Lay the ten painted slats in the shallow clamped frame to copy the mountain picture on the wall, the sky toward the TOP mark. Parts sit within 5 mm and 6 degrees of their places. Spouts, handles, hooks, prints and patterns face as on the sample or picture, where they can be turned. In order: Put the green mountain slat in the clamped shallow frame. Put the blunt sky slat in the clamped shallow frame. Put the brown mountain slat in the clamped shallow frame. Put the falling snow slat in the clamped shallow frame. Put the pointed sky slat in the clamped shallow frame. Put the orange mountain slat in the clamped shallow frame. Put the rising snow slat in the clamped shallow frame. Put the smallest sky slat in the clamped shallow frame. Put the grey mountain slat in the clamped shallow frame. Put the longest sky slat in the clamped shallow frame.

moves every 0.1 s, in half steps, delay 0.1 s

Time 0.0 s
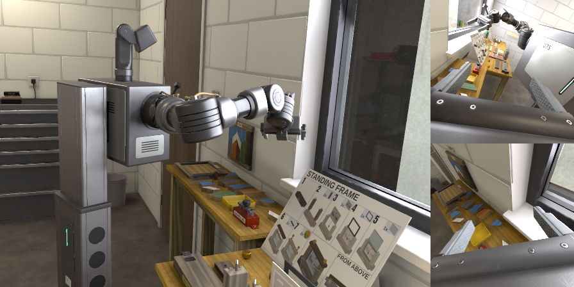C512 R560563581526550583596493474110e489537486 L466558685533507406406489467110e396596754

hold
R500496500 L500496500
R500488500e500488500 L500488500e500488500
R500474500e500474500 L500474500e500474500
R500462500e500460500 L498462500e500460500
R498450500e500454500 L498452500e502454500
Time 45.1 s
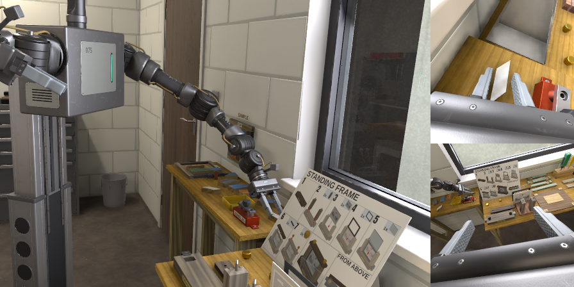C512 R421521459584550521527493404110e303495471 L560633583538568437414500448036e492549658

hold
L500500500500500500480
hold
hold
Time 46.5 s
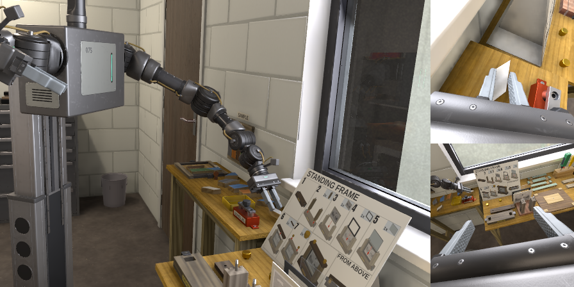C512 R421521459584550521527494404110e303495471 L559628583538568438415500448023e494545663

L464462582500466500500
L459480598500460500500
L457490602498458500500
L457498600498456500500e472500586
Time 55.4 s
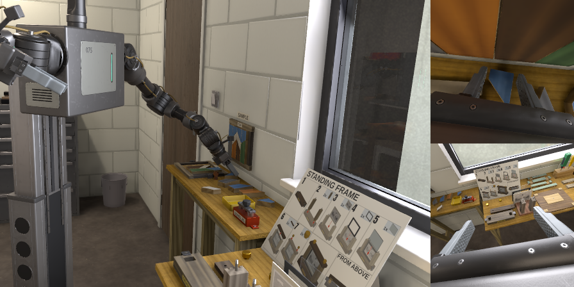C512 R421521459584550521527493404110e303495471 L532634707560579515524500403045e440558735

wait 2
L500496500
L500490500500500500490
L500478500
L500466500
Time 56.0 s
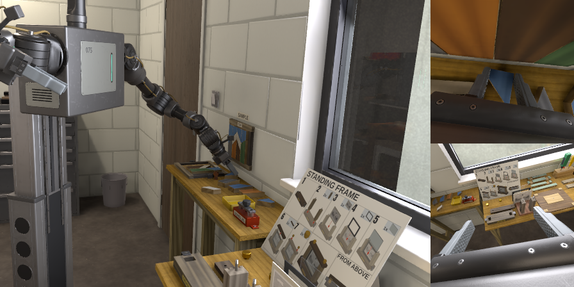C512 R421521459584550521527493404110e303495471 L532633707560579515524500403044e440558735

L493458510500498500500e495478516
L477462529500496500500
L457474552500494500500
L438486575500490500500
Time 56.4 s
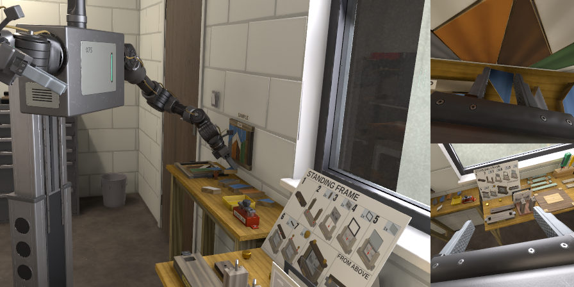C512 R421521459584550521527494404110e303495471 L530626710560579516525500403044e437551741

L426496588500488500500
L423500592500488500500
L432502580500490500500
L449504561500492500500
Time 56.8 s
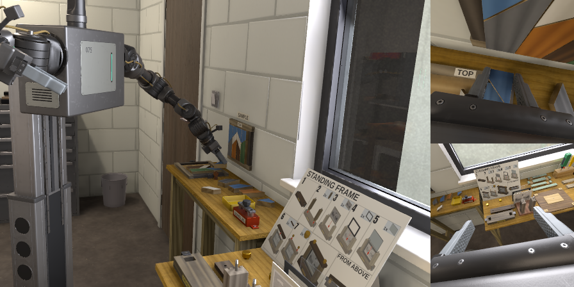C512 R421521459584550521527493404110e303495471 L517625725559579519532500405044e432538749

L468504538500494500500
L485502519
hold
hold
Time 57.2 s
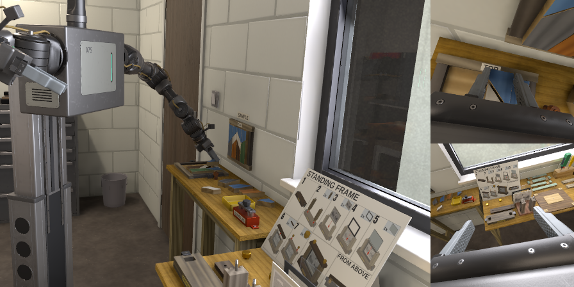C512 R421521459584550521527493404110e303495472 L510625734558579522535499407044e431528752

hold
L502506502
L502512504
L502514502
L500514500
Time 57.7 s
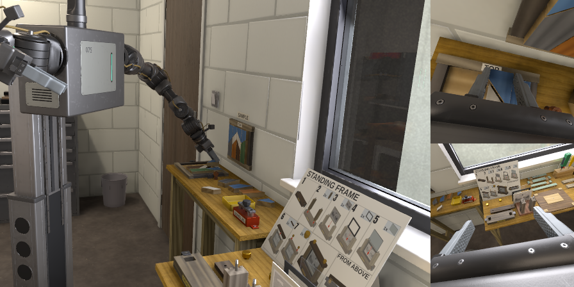C512 R421521459584550521527493404110e303495471 L510626734558579522536500407044e431530752

L496510496
L490510493
L490516493
L496524496
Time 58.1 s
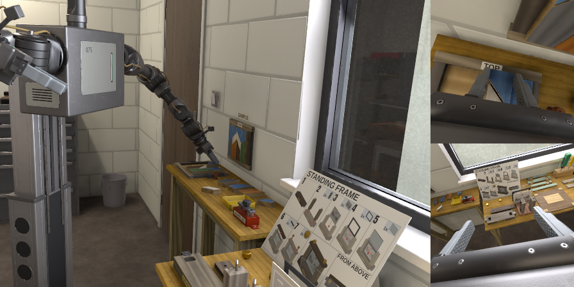C512 R421521459584550521527493404110e303495471 L509629733558579522536500407044e429533751

L500518500
L502508500
hold
hold
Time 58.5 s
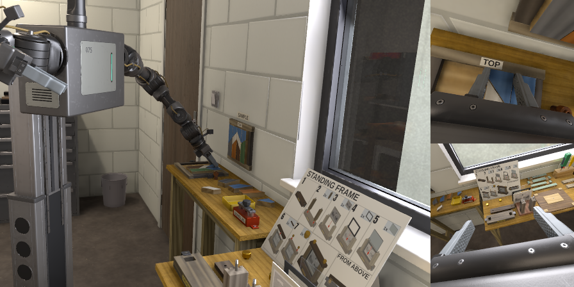C512 R421521459584550521527493404110e303495471 L509632733558579522536500407044e428536750

hold
L500500500502500500513
hold
hold
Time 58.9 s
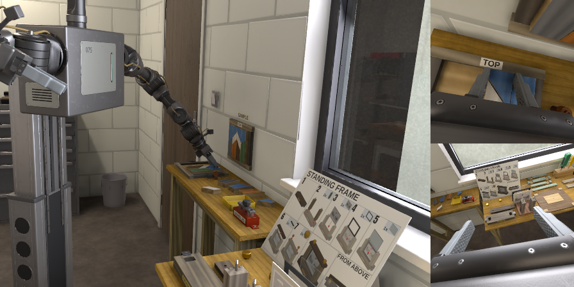C512 R421521459584550521527493404110e303495471 L509632733558578522536500407045e428536750

hold
hold
hold
L498494500
L500480500
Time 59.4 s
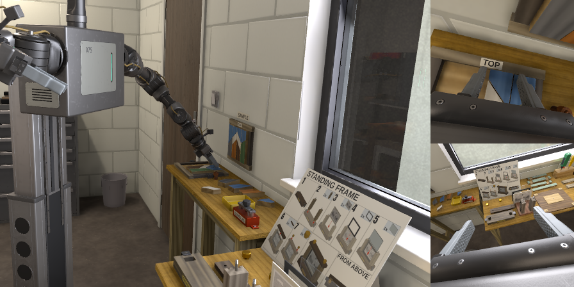C512 R421521459584550521527493404110e303495471 L509631733558578522536500407057e428536750

L505472488
L514472465
L525482437500500498500
L537490410502502496500
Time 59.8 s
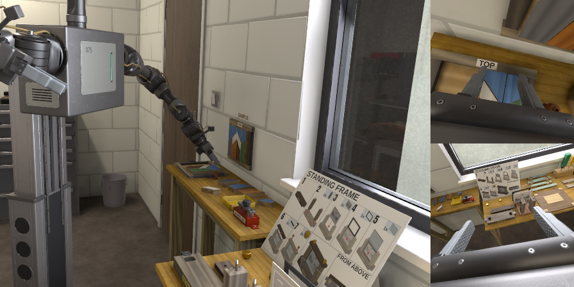C512 R421521459584550521527493404110e303495471 L511627729558578522536500407057e430534751

L543500394502502494500
L546500387502502494500
L546500387502502494500
L546500387502502494500
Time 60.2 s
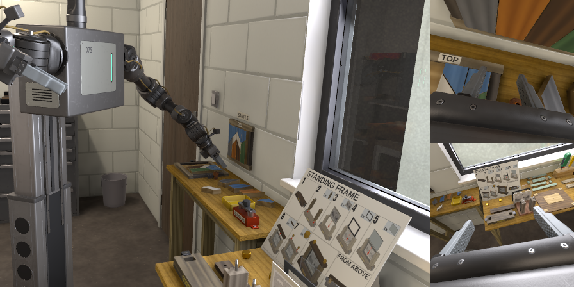C512 R421521459584550521527493404110e303495471 L519626709561576523535500406057e431550744

L544500390502502494500
L544500388502502494500
L544498390502502496500
L544500390502502496500
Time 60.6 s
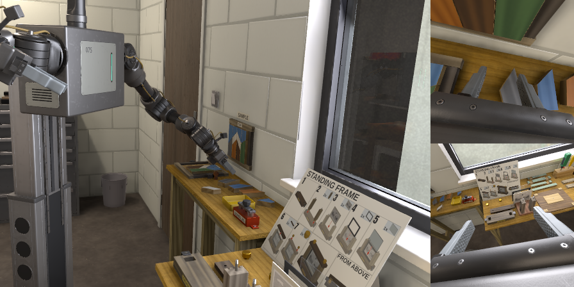C512 R421521459584550521527493404110e303495471 L527626687564573523533500406057e439564730

L544500390502502494500
L544500390502504494500
L544500388502504494500
L544500390500502494500
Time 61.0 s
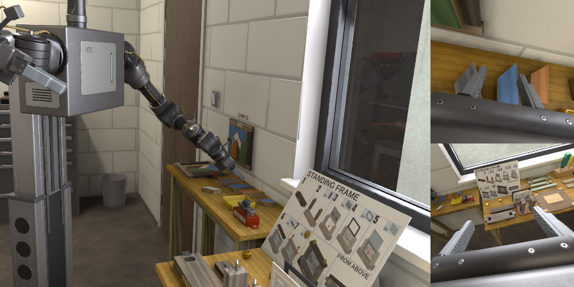C512 R421521459584550521527493404110e303495471 L537626663567570523532501405057e457570713

L539502402500502494500
L530508422500502496500
L518510453
L507508478
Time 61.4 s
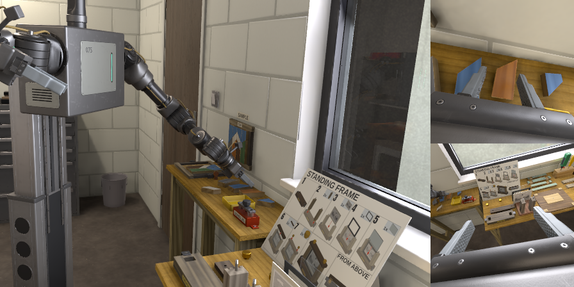C512 R421521459584550521527494404110e303495472 L543627648570568522531500405057e465571702

L502502494
hold
hold
L508516504
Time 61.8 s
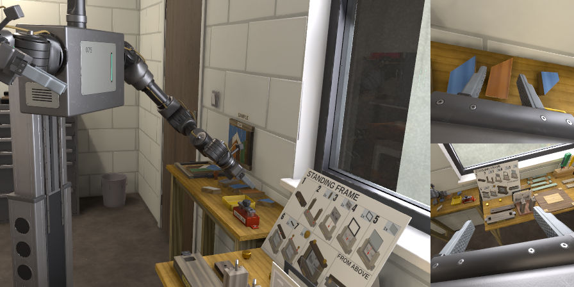C512 R421521459584550521527493404110e303495471 L543628647570568522531500405057e466571699

L514530505
L512532505
L506522502
hold
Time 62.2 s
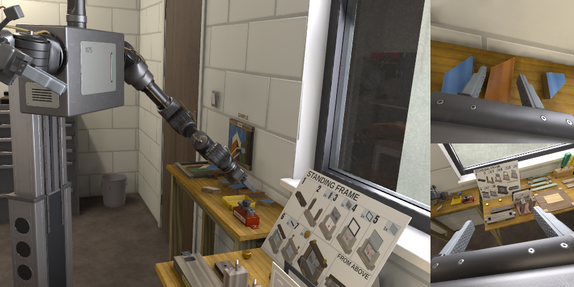C512 R421521459584550521527494404110e303495471 L546633647570568522531500405057e466572697

L498504500
hold
hold
hold
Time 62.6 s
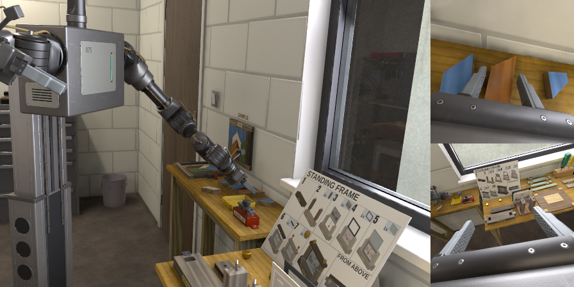C512 R421521459584550521527493404110e303495471 L545634647570568522531500405057e466572697

L500500500500500500480
hold
hold
hold
L500496500
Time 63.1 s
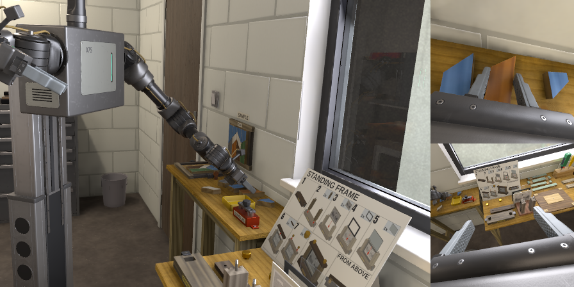C512 R421521459584550521527493404110e303495471 L545634647570568522531500405044e466572697

L500490500
L500478500500500500490
L500464500
L493454512
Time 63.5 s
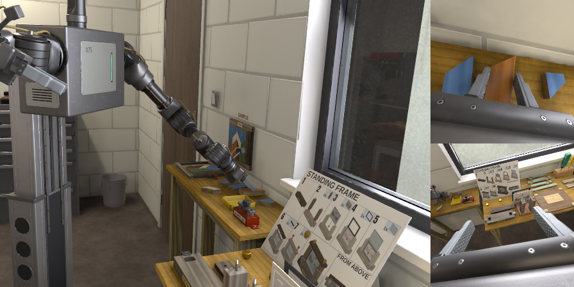C512 R421521459584550521527493404110e303495471 L545631647570568522531500405044e466572697

L478448533
L459452560e465488568
L442464583500498500500e452482587
L431480598e447470595
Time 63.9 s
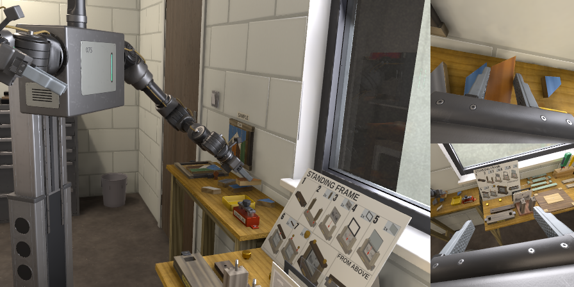C512 R421521459584550521527494404110e303495471 L539621657569569522531500405044e460569710

L429492602e449456597
L429498600500498500500e451446593
L429500600e458436586
L427500600502496500500e464426580
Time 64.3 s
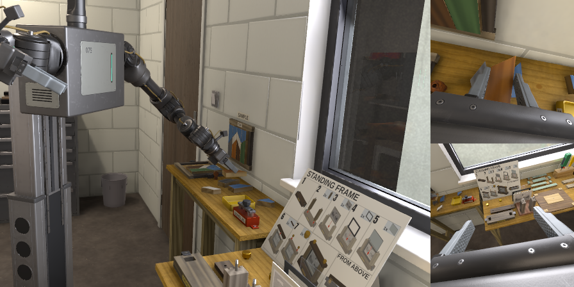C512 R421521459584550521527493404110e303495471 L527620674569568523532500405044e453562724

L427500602
L429500600500498500500
L427502602500498500500
L429502600
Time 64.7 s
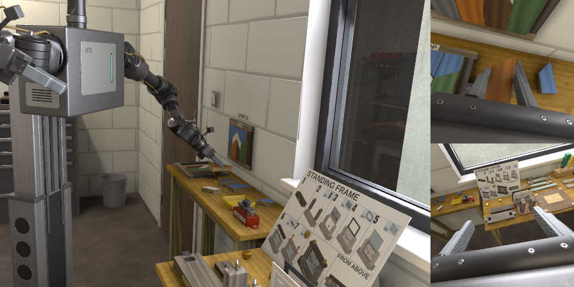C512 R421521459584550521527493404110e303495471 L511620696569568524533500406044e445543742

L427500602
L429498602500498500500
L427500600
L427504602500496500500
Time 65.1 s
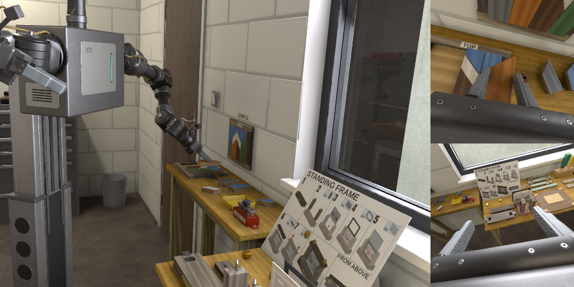C512 R421521459584550521527493404110e303495471 L499620713569568525534500406044e440533748

L429508600
L437516591
L450528571
L468530544
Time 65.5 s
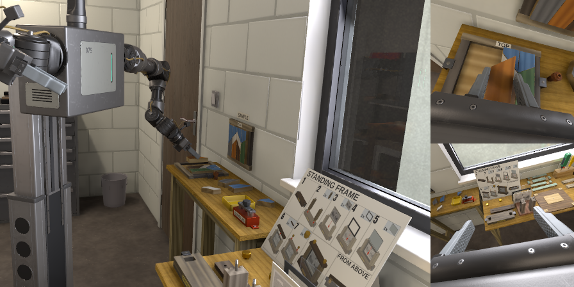C512 R421521459584550521527493404110e303495471 L486622732569568525535499406044e436522752

hold
L496506504
hold
hold
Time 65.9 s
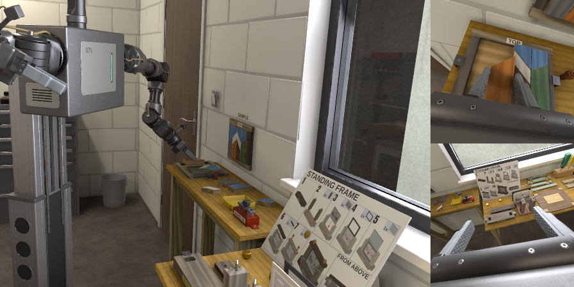C512 R421521459584550521527493404110e303495471 L483625736568568526535500406044e435523752

L500504500
L502510502
L502514502
L502514500
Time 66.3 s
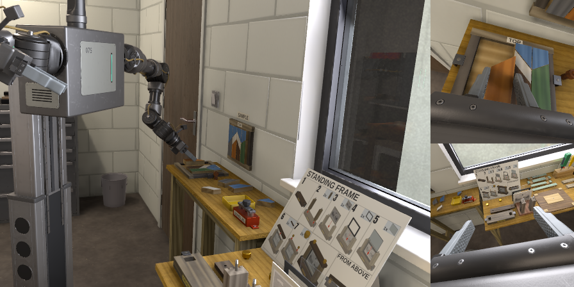C512 R421521459584550521527493404110e303495471 L483626736568568526535500406044e434524752

L500512496
L500510494
L498514494
L498518498
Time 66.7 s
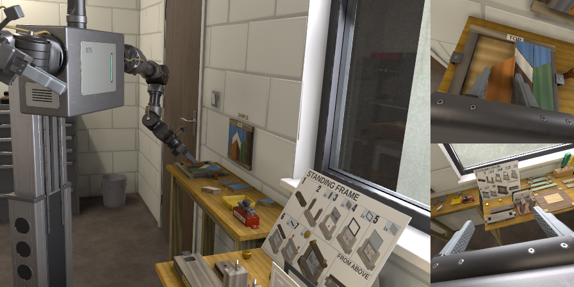C512 R421521459584550521527493404110e303495471 L483629735568568526535500406044e434527752

L498516500
L498508500
hold
hold
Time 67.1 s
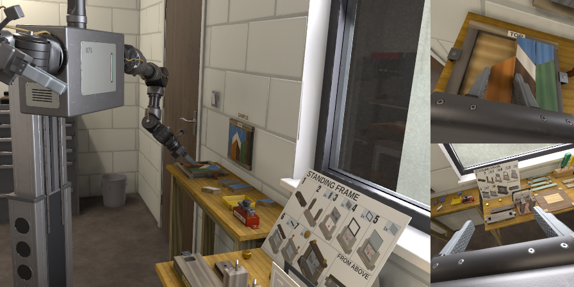C512 R421521459584550521527493404110e303495471 L483631735568568526535500406044e434529751

hold
L500500500500500500510
L500500500500500500509
hold
hold
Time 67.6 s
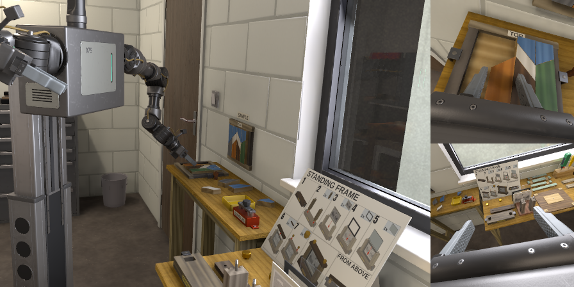C512 R421521459584550521527493404110e303495471 L483631735568568526535500406054e434529751

L500492500
L500480500
L503472488502504500500
L510474463502510500500
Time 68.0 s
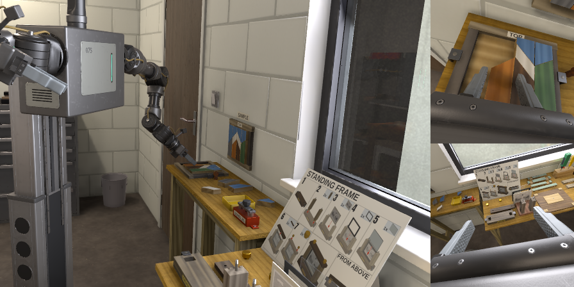C512 R421521459584550521527493404110e303495471 L483629735568568526535500406053e434527751

L518484431500520498500
L525492403500530496500
L528498384500536496500
L532500378500536496500
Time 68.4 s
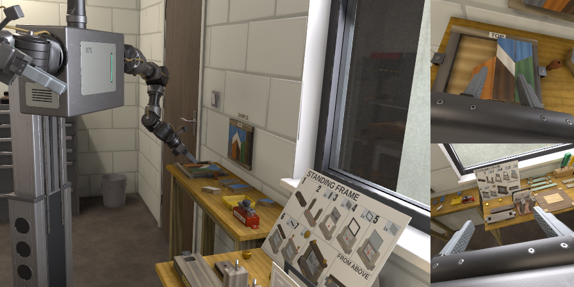C512 R421521459584550521527493404110e303495471 L485626723572568518524500403053e434529751

L532500378500536496500
L532500378500538496500
L530500378500538496500
L530500378500538496500e523540475
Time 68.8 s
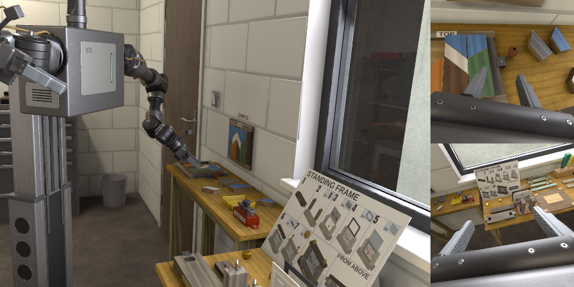C512 R421521459584550521527493404110e303495471 L491626700575566500500500400053e435539748

L530500376498538496500
L532498378498538496500
L530500380498536496500
L530500380498536496500
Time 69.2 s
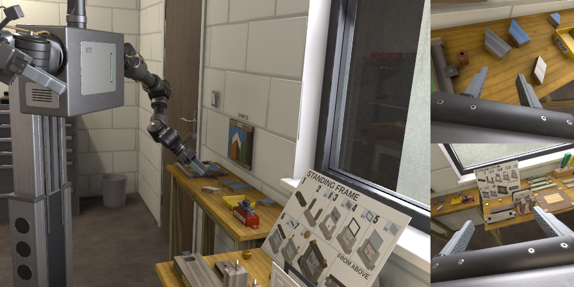C512 R421521459584550521527493404110e303495471 L497626676575564481475500403053e439546742

L526504390498534498500
L522508415500526498500
L513510449500516500500
L505506478500508500500
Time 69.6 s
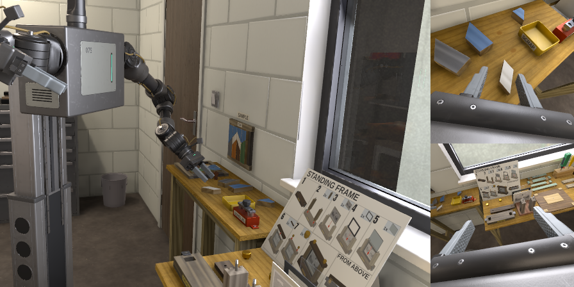C512 R421521459584550521527493404110e303495471 L502627655570562464454500411053e445553736

hold
hold
L500500502
L502504500498500500486
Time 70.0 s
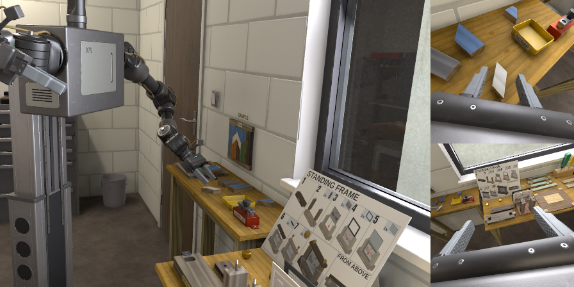C512 R421521459584550521527493404110e303495471 L503628652569562462451501413053e446554735

L510516495
L516528491
L514530493
L506524498
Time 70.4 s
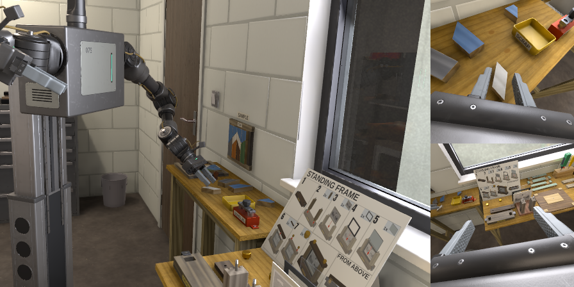C512 R421521459584550521527493404110e303495471 L504630651569561461451500413039e446556734

hold
hold
hold
L500500500500500500481
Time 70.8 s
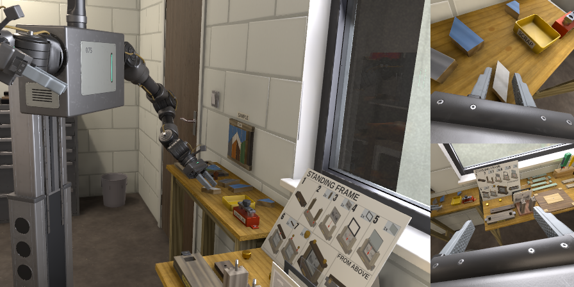C512 R421521459584550521527493404110e303495471 L505633651569561461451500413039e446558732

hold
hold
hold
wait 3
L500494498500500500490
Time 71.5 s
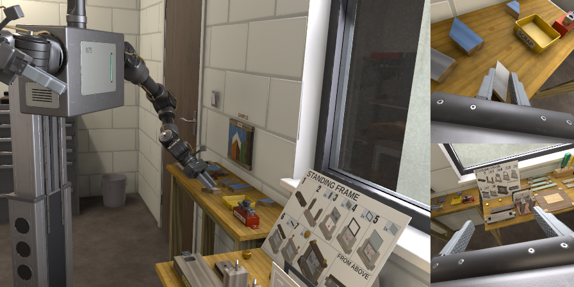C512 R421521459584550521527493404110e303495471 L505633651569561461451500413026e446558732

L500484500
L500470500
L500460504
L497450524
